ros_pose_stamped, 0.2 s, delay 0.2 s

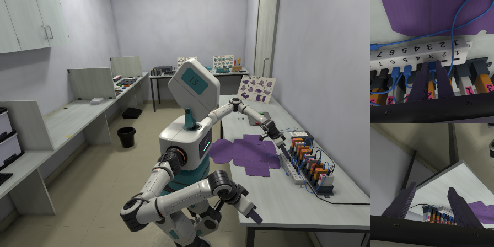R 427 -329 213, 33 47 -82, -82 57 0, 70. L 566 390 59, 50 17 -85, -32 95 0, 15. Base. Camera 480 -967 860, -39 83 -40, 92 40 -6
right_pose: {position: {x: 0.4275, y: -0.3295, z: 0.2127}, orientation: {x: -0.443, y: 0.844, z: 0.140, w: 0.267}}
right_gripper: {position: 0.0698}
left_pose: {position: {x: 0.5659, y: 0.3900, z: 0.0589}, orientation: {x: -0.156, y: 0.948, z: 0.045, w: 0.274}}
left_gripper: {position: 0.0147}
base: {forward: 0.0000, left: 0.0000, turn_left: 0.000}

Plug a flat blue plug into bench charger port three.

right_pose: {position: {x: 0.4274, y: -0.3295, z: 0.2123}, orientation: {x: -0.443, y: 0.844, z: 0.141, w: 0.267}}
left_pose: {position: {x: 0.5658, y: 0.3900, z: 0.0619}, orientation: {x: -0.156, y: 0.947, z: 0.044, w: 0.278}}
left_gripper: {position: 0.0297}
